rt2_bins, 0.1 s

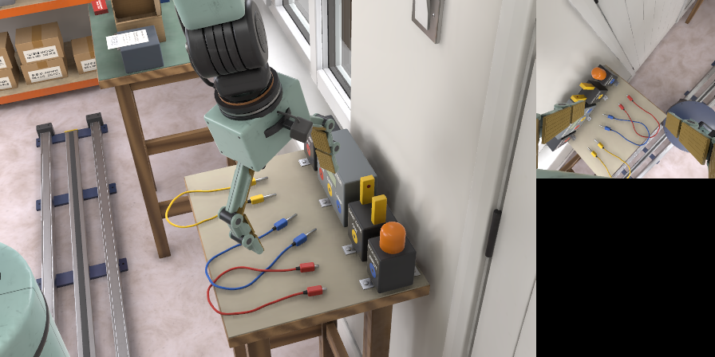R 77 -544 1033, 6 -22 -97, -52 82 -23, 176. Camera -681 -359 1758, 75 -15 -65, -25 -97 -7

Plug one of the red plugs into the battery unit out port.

0 130 130 125 130 137 143 0
